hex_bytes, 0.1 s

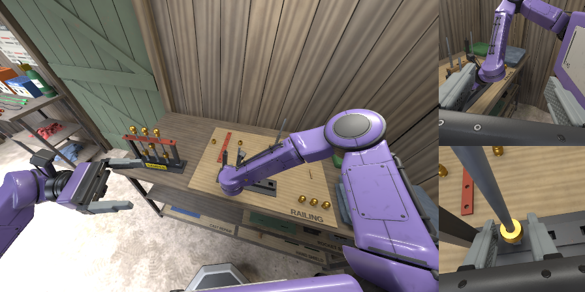R 82 574 408, 20 66 73, 96 0 -27, 41. L -206 308 178, 99 7 10, 9 8 -99, 94. Base. Head -5 46. Camera 683, 0 72 70, 100 0 0

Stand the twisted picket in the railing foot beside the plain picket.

89D7FD76880878E8088F1800800800800800800000800800800800800
